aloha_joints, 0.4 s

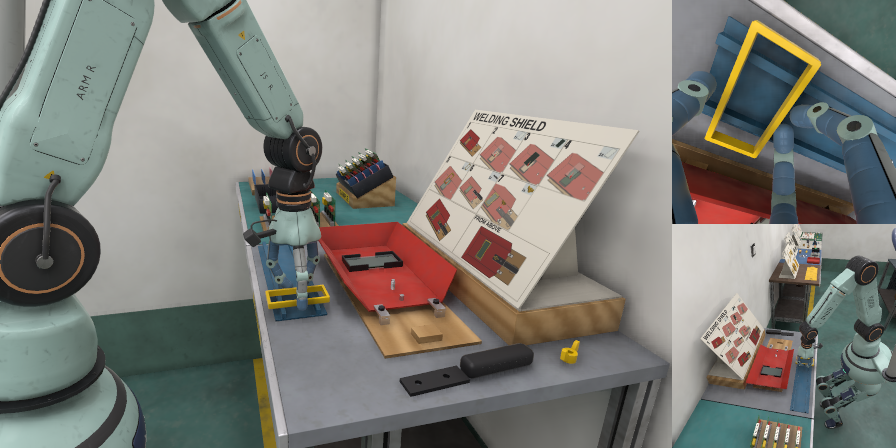R joints -12 8 128 -4 33 -59, 330 76 29, 0 0 -100, 27 96 0, 46, tips 0 -67 147, 11 9 146, -10 6 146. Torso joints 180. Base. Camera 29 -589 390, 48 82 -32, 87 -50 1
[-0.216, 0.139, 2.237, -0.072, 0.583, -1.029, 0.32, 0.000, -0.067, 0.147, 0.011, 0.009, 0.146, -0.010, 0.006, 0.146, 0.180, 0.000, 0.000, 0.000]

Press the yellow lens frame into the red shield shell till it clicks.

[-0.215, 0.142, 2.241, -0.073, 0.576, -1.029, 0.28, 0.000, -0.055, 0.148, 0.009, 0.005, 0.146, -0.008, 0.005, 0.146, 0.180, 0.000, 0.000, 0.000]
